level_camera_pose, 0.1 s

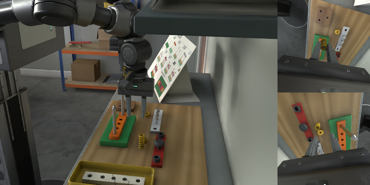R -7 452 863, -1 100 0, -99 -1 15, 36. L -49 370 1080, 0 100 0, 99 0 -15, 19. Base. Camera 588, 0 40 92, 100 -1 0
R498613466499600500401499515036 L488592520500600500599500485019 B500500500

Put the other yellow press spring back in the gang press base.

R503621461500600500401500515036 L488592520500600500599500485015
